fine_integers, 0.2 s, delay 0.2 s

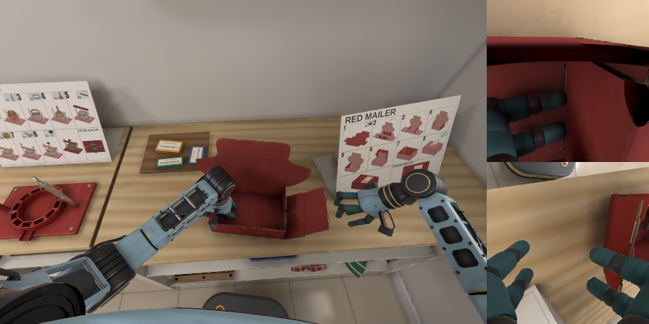R 403 -257 83, 0 53 -85, 0 85 53, 61, tips 18 -49 131, 19 28 113, -19 27 113, -19 -50 132. L 402 125 -9, 1 13 -99, 1 99 13, 6, tips 19 14 108, 19 -8 104, -19 -8 104, -19 14 108. Base. Head 6 54. Camera 122 6 690, 59 6 -81, 10 -99 0
40348,-25686,8304,-38,30169,8710,6055,1835,-4897,13116,1857,2779,11310,-1857,2741,11280,-1857,-4999,13155,40211,12462,-950,113,31260,2056,576,1854,1370,10811,1857,-827,10363,-1857,-848,10389,-1857,1389,10807,0,0,0,1019,9405

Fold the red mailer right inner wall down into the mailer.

40477,-25678,8205,-10,30195,8641,3952,1829,-2790,11277,1857,2727,11170,-1857,2782,11205,-1857,-2775,11292,40093,12548,-1841,71,31350,2013,576,1854,1091,10723,1857,-947,10686,-1857,-972,10711,-1857,1121,10707,-2,-4,-2,1017,9403
